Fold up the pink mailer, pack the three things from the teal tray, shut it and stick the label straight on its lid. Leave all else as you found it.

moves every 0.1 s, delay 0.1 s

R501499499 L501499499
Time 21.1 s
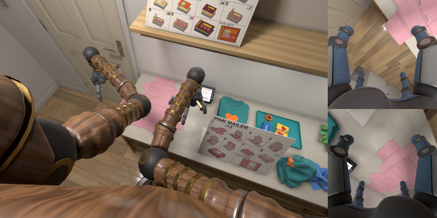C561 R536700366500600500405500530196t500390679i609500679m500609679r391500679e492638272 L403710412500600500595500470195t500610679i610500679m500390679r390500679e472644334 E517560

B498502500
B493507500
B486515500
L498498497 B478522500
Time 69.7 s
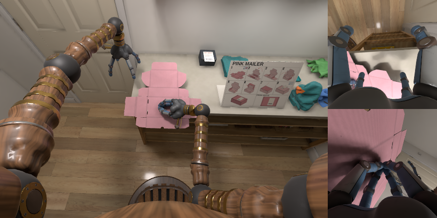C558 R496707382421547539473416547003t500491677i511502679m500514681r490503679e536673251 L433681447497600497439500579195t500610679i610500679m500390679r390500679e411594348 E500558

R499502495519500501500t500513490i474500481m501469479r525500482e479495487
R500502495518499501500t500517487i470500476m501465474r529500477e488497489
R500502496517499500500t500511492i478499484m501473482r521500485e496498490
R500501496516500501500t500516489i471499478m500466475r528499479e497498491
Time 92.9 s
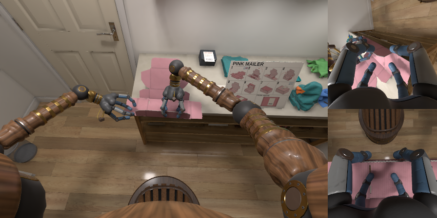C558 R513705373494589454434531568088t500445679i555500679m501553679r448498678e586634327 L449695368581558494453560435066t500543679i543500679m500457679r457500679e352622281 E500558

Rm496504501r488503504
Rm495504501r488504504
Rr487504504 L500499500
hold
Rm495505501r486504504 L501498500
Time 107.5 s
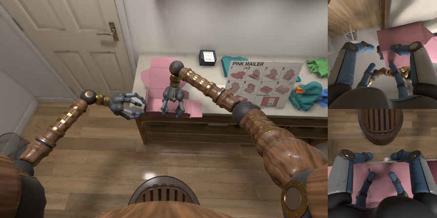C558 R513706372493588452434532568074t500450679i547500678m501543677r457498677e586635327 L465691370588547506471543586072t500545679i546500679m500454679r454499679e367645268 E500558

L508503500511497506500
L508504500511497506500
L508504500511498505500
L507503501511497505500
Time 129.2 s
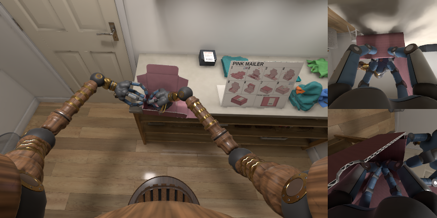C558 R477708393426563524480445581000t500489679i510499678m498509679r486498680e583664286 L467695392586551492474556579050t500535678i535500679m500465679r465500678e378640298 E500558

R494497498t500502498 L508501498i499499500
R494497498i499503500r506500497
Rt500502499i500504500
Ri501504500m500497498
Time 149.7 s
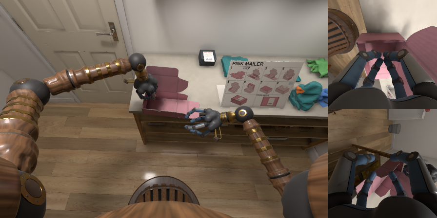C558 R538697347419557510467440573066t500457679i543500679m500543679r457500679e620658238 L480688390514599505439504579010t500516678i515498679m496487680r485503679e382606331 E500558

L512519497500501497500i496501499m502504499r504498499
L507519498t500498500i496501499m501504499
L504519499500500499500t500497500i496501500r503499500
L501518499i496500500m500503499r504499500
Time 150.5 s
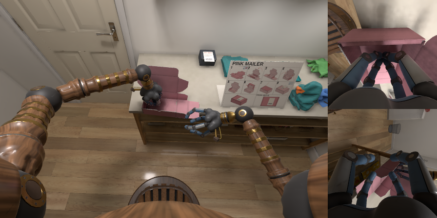C558 R538697347419557510467440573066t500457679i543500679m500543679r457500679e620658238 L486705390518598504440507580004t500513680i511499680m498489680r488502681e388615330 E500558

L500511499t500497497i494500496m500506496r506500496
L499509499t500497497i492500496m500507496r508500495
L500511499t500493495i488500493m501513492r513500492
L500510499t500485491i477501486m501524485r525499484
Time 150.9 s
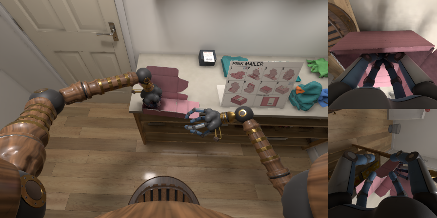C558 R538697347419557510467440573066t500457679i543500679m500543679r457500679e620658238 L486709390518598504440507580003t500512679i509498679m497489680r488501680e389617329 E500558

Lt500478486i468501477m502535475r535499475
hold
L501509499
R498500500 Li469502477
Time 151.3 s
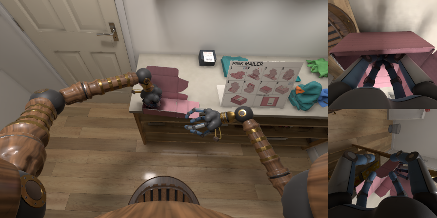C558 R538697348419557510467440573066t500457679i543500679m500543679r457500679e620658239 L486709390517598505440507580000t500509678i507498678m497490679r490501679e390617330 E500558

R490501505e505498510 Lt500479486i468502477m503535475r535499475
R482502510e510494519
R478502510e512492521
R479501508500501500500e511492520
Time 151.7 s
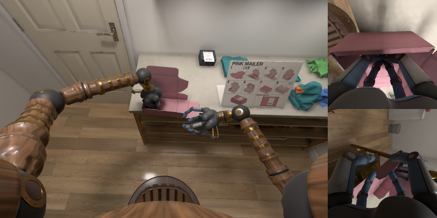C558 R534698350419557510467440573066t500457679i543500679m500543679r457500679e622657244 L486709391517598505440507580000t500510678i507498678m497490679r490501680e390617330 E500558

R483501511e504497518
R489500515
R494499519
R498500521
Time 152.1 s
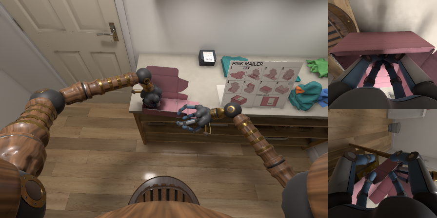C558 R527698355419558510467440573066t500457679i543500679m500543679r457500679e624655252 L486709390517598505440507580000t500510678i507498678m497490679r490501680e390617330 E500558

R498500521
R496500520
R491499519e486507517
R487499517r498501500e484508515
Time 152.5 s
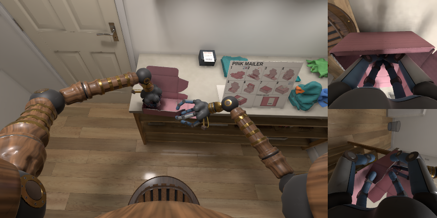C558 R525698364419557510467440573066t500457679i543500679m500543679r459499679e621656261 L486709390517598505440507580000t500510678i507498678m497490679r490501680e390617330 E500558

R483500513
R481500509r497502500
R480500506r497503501
R479500503
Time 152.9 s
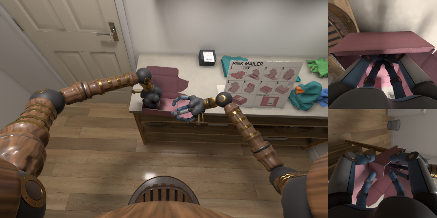C558 R519698370419558510467440573066t500457679i543500679m500543679r457499678e616658267 L486709390517598505440507580000t500510678i507498678m497490679r490501680e390617330 E500558

R479499500
R480499497r500501500
R482500493r501501500
R485500491r502500500
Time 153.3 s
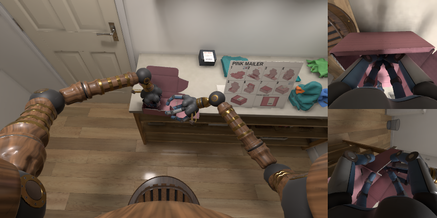C558 R510698371419558511467440573066t500457679i543500679m500543679r455501679e612659269 L486709390517598505440507580000t500510678i507498678m497490679r490501680e390617330 E500558

R489499489
R493499489
R498500492r503499499
R504500498
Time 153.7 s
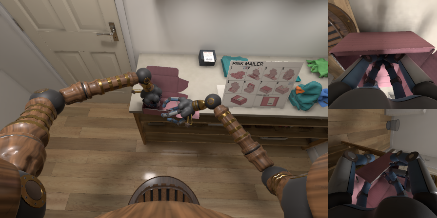C558 R505698367419558511467440573066t500457679i543500679m500543679r455501679e611661267 L486709390518598505440507580000t500510678i507498678m497490679r490501680e390617330 E500558

R514500504
R523500508
R529499507r502498499
R533498504r502498500e515492498
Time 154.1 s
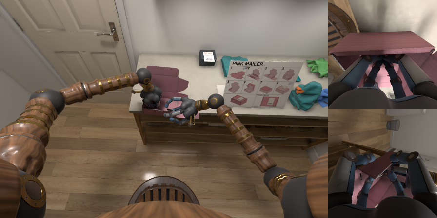C558 R510698368419557511467440573066t500457679i543500679m500543679r457501679e613660266 L486709390518598505440507580000t500510678i507498678m497490679r490501680e390617330 E500558

R536497502r500499500e516491496
R535496502e514492496
R529496502r499501500e511493497
R521497502501499500500e509494500
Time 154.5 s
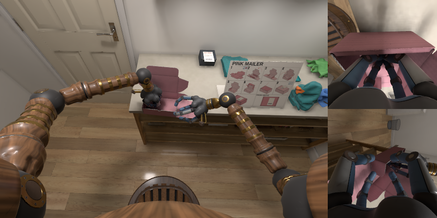C558 R525697369419557511468440573066t500457679i543500679m500543679r458499679e619657264 L486709390518598505440507580000t500510678i507498678m497490679r490501680e390617330 E500558

R515500506505495496500e509493508
R513503510510491492500e510490517
R513504515515487490500e512485522
R516504517517485488500
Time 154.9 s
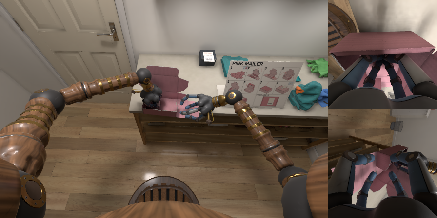C558 R533697372421561510459436565066t500457679i543500679m500543679r458500679e623653267 L486709390517598505440507580000t500510678i507498678m497490679r490501680e390617330 E500558

R518504519517484487500
R519504520517483487500
R518503521516482487500
R517503523513484488500
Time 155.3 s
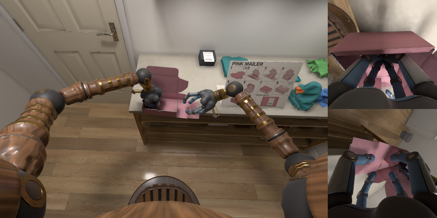C558 R541700380431572509434433534066t500457679i543500679m500543679r458500679e629645278 L486709390517598505440507580000t500510678i507498678m497490679r490501680e390617330 E500558

R510503524508490493500
R501502525
R495502524501500499500e493492525
R492501521
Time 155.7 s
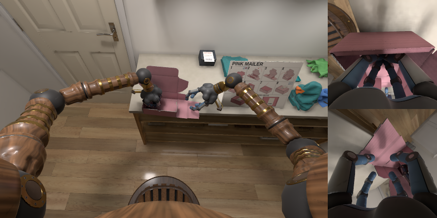C558 R546701391438578507423438514066t500457679i543500679m500543679r458500679e629639289 L486709390517598505440507580000t500510678i507498678m497490679r490501680e389617329 E500558

R488501512
R484501504
R483500500
R483500497
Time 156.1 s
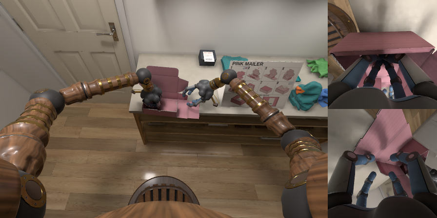C558 R541702397439579508423438514066t500457679i543500679m500543679r458500679e626637296 L486709390517598505440507580000t500510678i507498678m497490679r490501680e390617329 E500558

R487500492
R490500487
R493500485
R494501484501499499500t500502500i496500499m500497500r502500500e504502492
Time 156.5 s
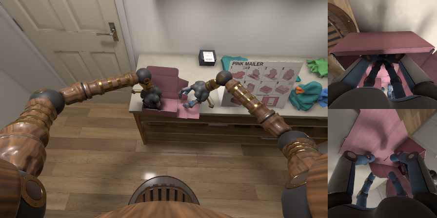C558 R535702394439579508423438514066t500457679i543500679m500543679r458500679e625639295 L486709390518598505440507580000t500510678i507498678m497490679r490501680e390617329 E500558

R494502483506495493500i495500498m500497499r503500499
R494503483513491487500t500506498i489500496m500490497r511500497
R491503485517488483500t500512495i481500492m500482492r521500492
R489503488518487480500t500513494i482500492m500481492r522500491
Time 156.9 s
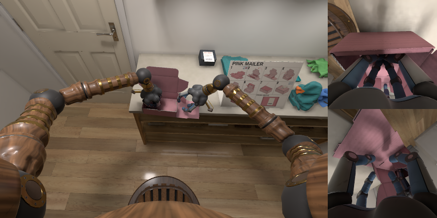C558 R533703387446583513416446502059t500460678i538500677m500539678r459500678e628639291 L486709390517598505440507580000t500510678i507498678m497490679r490501680e389617329 E500558

R485502493519487479500t500512494i482500491m500482491r521501490
R483501497520486479500t500509497i488500496m500488496r513501495
R482502500519486479500t500507499i491500498m503492498r509501497
R482503502517488481500t500507499i493500498m506494499r507501498
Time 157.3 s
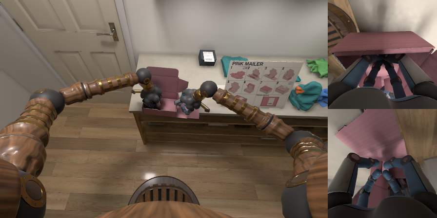C558 R528703385469590530407477473020t500476671i516500668m494516667r483499668e629635295 L486709390517598505440507580000t500510678i507498678m497490679r490501680e390617330 E500558

R489506502511492487500t500507498i492500497m508492498r508503497
R495507501t500504499i496500499r504503500
Rt500499502i502500503m503496500r495504505
Rt500487508i522500512m503517510r476504514
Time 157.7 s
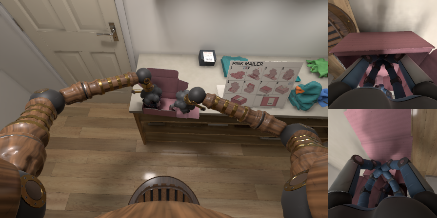C558 R524703386480588542408499460013t500482671i509500667m498515670r492496665e626634301 L486709390518598505440507580000t500510678i507498678m497490679r490501680e390617330 E500558

R500504501500500499500t500487507i520500511m503519510r472505515
R496504504505497494500t500492505m502514507r476503513
R490503507512492486500m501507503r486501506
R487502511515489483500i502500501
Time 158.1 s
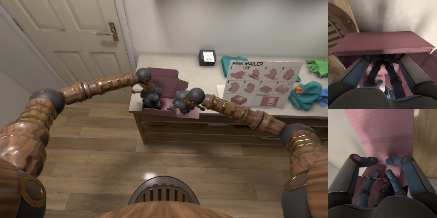C558 R524704387482588545409503458042t500470678i528500678m500531680r470500679e625634302 L486709390517598505440507580000t500510678i507498678m497490679r490501680e390617330 E500558

R488502514515490484500r496501501
R492501516511493489500m501500500r498501500
R496501514505497495500m501499499r500500499
R499500511r501500499
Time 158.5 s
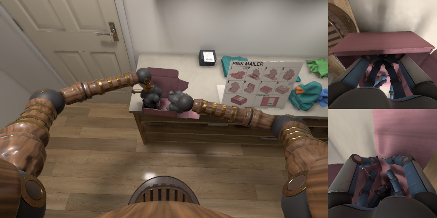C558 R519704393493580560419531449044t500470679i529500679m500533681r465501681e619632310 L486709390518598505440507580000t500510678i507498678m497490679r490501680e390617329 E500558

R501500507m500498499r500499500
R501501505r499498501
R501501504m500498499r499497501
R501498500r498496501
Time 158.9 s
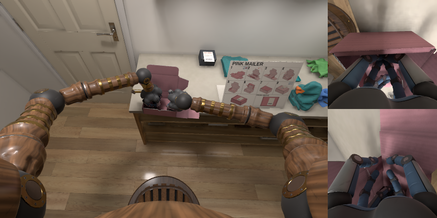C558 R519704396493579561420532449042t500470679i529500679m501531679r470503679e618632312 L486709390518598505440507580000t500510678i507498678m497490679r490501680e390617330 E500558

R501494495i501500500r496495501
R502485491t500498500i502500500m500502500r494495501
R503475488t500499500i501500500m499501500r496497501
R506468488t500495500i504500500m499505500r493499501
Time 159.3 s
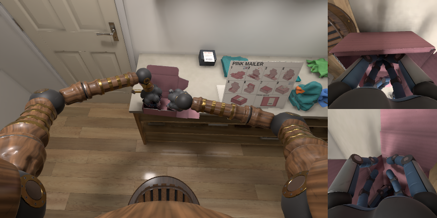C558 R519701394493579561420532449041t500470679i530500679m501530679r468499679e619631312 L486709390518598505440507580000t500510678i507498678m497490679r490501680e390617329 E500558

R509464488t500496500i504500500
R508472491m500503500r499502499
R505487496r502502499
hold
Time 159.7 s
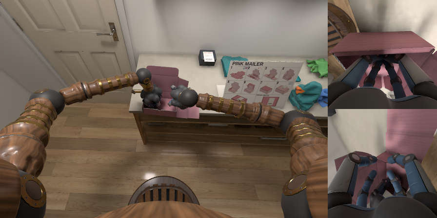C558 R523687389494579561420532450050t500465679i534500679m500535679r463498680e625626311 L486709390518598505440507580000t500510678i507498678m497490679r490501680e390617329 E500558

hold
hold
hold
hold
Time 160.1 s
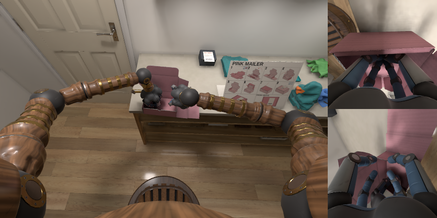C558 R523687389494579561420532449050t500465679i535500679m500535679r465499679e625626311 L486709390518598505440507580000t500510678i507498678m497490679r490501680e390617329 E500558

R508503493t500498500i502500500m500502500r499501500
R518507485t500493500i507500500m500507500r493501500
R527509480t500490500i511500500m500511500r490500500
R532511476
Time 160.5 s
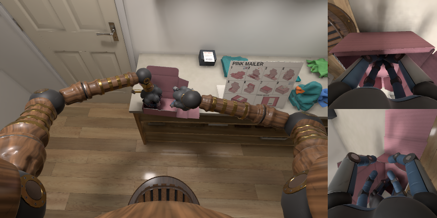C558 R527688386494579561420532450055t500462679i537500679m500537679r463500679e629626307 L486709390518598505440507580000t500510678i507498678m497490679r490501680e390617329 E500558

R534512475r495500500
R534512475
R534512475
R534512474
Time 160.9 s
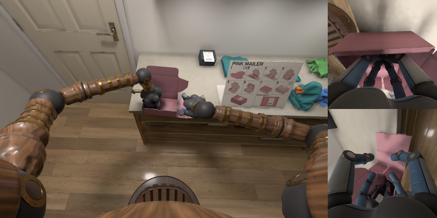C558 R541693376493579561420532450072t500455679i546500679m500546679r455500679e641624293 L486709390518598505440507580000t500510678i507498678m497490679r490501680e389617329 E500558

R534513474
R533512475
R530513475499503504500
R524513475498506509500
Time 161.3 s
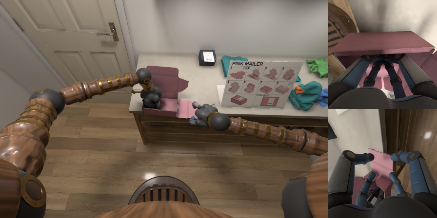C558 R556699364493579561420532450072t500455679i546500679m500546679r454500679e652618278 L486709390518598505440507580000t500510678i507498678m497490679r490501680e389617330 E500558

R512511481497511515500
R499508488496515520500
R492505492495516522500
R490503493494516523500
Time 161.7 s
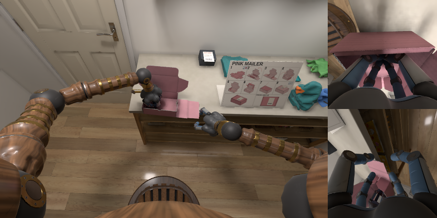C558 R561703356486579560408512463072t500455679i546500679m500546679r454500679e655621258 L486709391517598505440507580000t500510678i507498678m497490679r490501680e389617330 E500558

R489502494494516523500e489519468
R489501495493516523500e493511479
R490500495492516522500e499502491
R491499496491516522500e503496497
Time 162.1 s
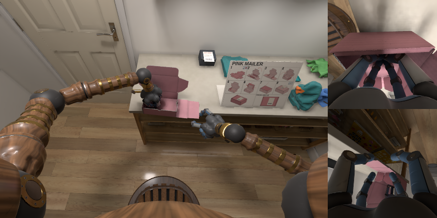C558 R557704354473577558404475487072t500455679i546500679m500546679r454500679e651628245 L486709391517598505440507580000t500510678i507498678m497490679r490501680e390617330 E500558

R491498496490515522500e504494499
R492496496489514522500
R492495497488514521500e503496498
R492495498488515521500e505493504
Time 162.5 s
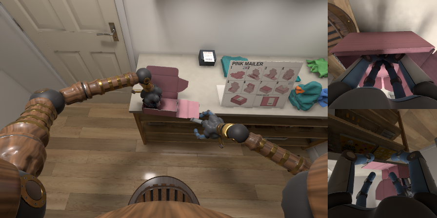C558 R552704352460574554418445516072t500455679i546500679m500546679r454500679e652627242 L486709390517598505440507580000t500510678i507498678m497490679r490501680e390617330 E500558

R493495499487514521500e504494503
R495494500486514520500e502498499
R496493501485514520500e502497500
R496493501485513520500e503496502
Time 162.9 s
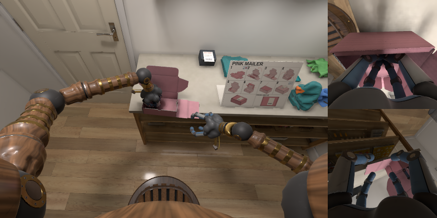C558 R549701351449570550445429545072t500455679i546500679m500546679r454500679e653625242 L486709390517598505440507580000t500510678i507498678m497490679r490501680e390617330 E500558

R498494501484512519500
R499494502484512519500
R500494504483512519500
R500495504482512518500
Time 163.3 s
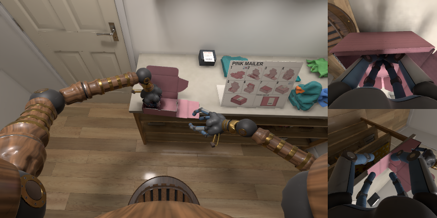C558 R548698352438565544479432570072t500455679i546500679m500546679r454500679e654623243 L486709390517598505440507580000t500510678i507498678m497490679r490501680e390617330 E500558

R500496504481511518500e500499506
R501500504482510517500
R499510504487507511500
R495519504493504505500
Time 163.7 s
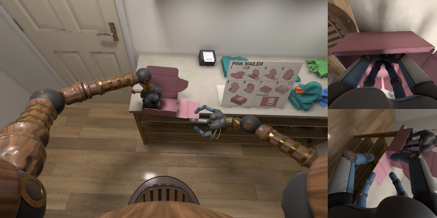C558 R548697354429559538509453588072t500455679i546500679m500546679r454500679e655623245 L486709390517598505440507580000t500510678i507498678m497490679r490501680e390617330 E500558

R493523503498501502500
R494523502
R496518506
R497512511
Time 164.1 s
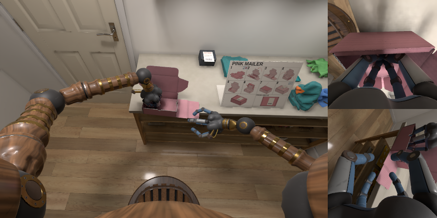C558 R546706355427557537514459590072t500455679i546500679m500546679r454500679e650629247 L486709390517598505440507580000t500510678i507498678m497490679r490501680e390617330 E500558

R499506515
R499501517
R500498517
R500497515
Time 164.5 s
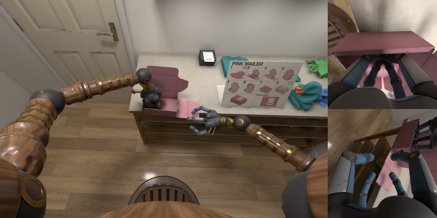C558 R546709361427557537513459590072t500455679i546500679m500546679r454500679e647633252 L486709390517598505440507580000t500510678i507498678m497490679r490501680e390617330 E500558

R500492510
R500487503e506492506
R500484500
R499483500501498500500
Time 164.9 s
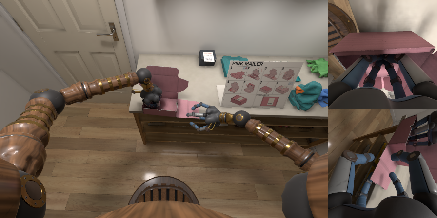C558 R546706366427557537513459590072t500455679i546500679m500546679r454500679e648631256 L486709390517598505440507580000t500510678i507498678m497490679r490501680e390617330 E500558

R498482499503493499500
R497481497505488498500
R497482497506485498500e499499508
R497483497506484498500e498501509
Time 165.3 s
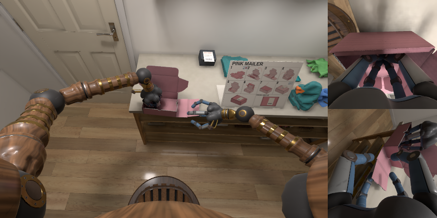C558 R545698365424557532504455589072t500455679i546500679m500546679r453500679e651627258 L486709390517598505440507580000t500510678i507498678m497490679r490501680e389617330 E500558

R495484497508485498500r502500499
R492485497510485498500r502501499
R491485497511484498500
R492486497511484497500r503501500
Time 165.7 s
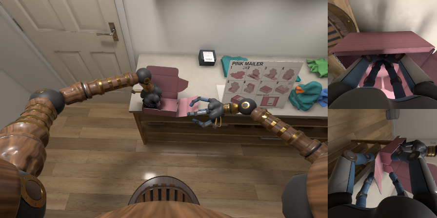C558 R543691363420557521482445581072t500455679i546500679m500546679r453499679e650627261 L486709390517598505440507580000t500510678i507498678m497490679r490501680e389617330 E500558

R492486497511485497500
R492486497511485498500
R492490497516485498500r503501499e498501506
R492496496520486499500e496506498
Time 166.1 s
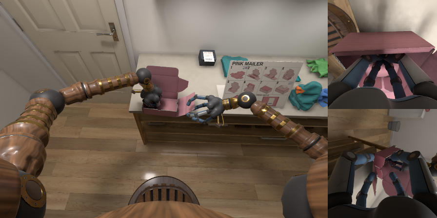C558 R540685362419557511462433564072t500455679i546500679m500546679r454500679e650626266 L486709390517598505440507580000t500510678i507498678m497490679r490501680e389617330 E500558

R494499497513492500500e496507496
R497499498504498500500
hold
R499500500500500500500
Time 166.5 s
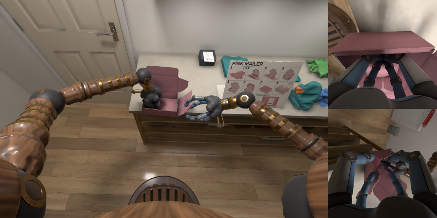C558 R538684361418556511454423545072t500455679i546500679m500546679r455500679e649628265 L486709390517598505440507580000t500510678i507498678m497490679r490501680e389617330 E500558

R499500500502499500500r501502500
R496500499510494499500r500502500
R492500498519488498500
R490501498524486498500
